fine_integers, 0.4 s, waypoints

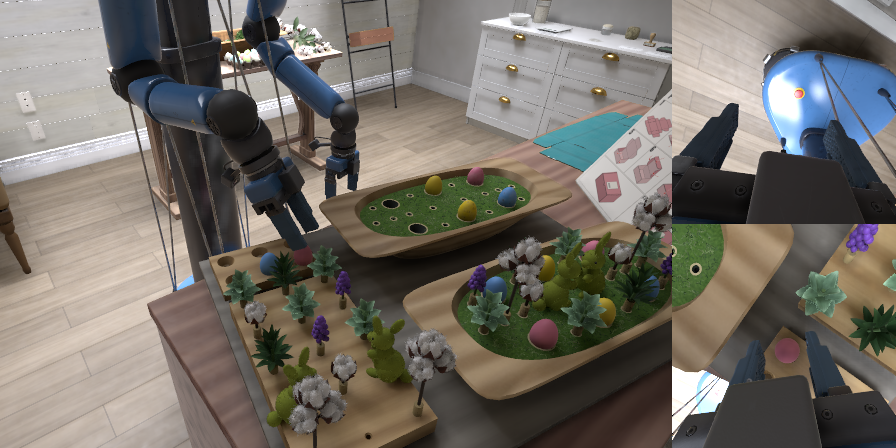R 421 -220 889, 47 15 -87, 30 -95 0, 46. L 198 220 682, 0 0 -100, 0 -100 0, 94. Base. Camera 825 -700 1339, -47 68 -57, 81 59 2
42100,-21964,88944,-29271,-4475,-7786,4614,19767,22016,68166,31412,0,-20,9400,0,0,0

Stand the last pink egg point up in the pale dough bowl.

42063,-21910,84928,-29303,-4466,-7783,4314,19779,22023,68178,31411,0,-22,9400,-1,-6,0
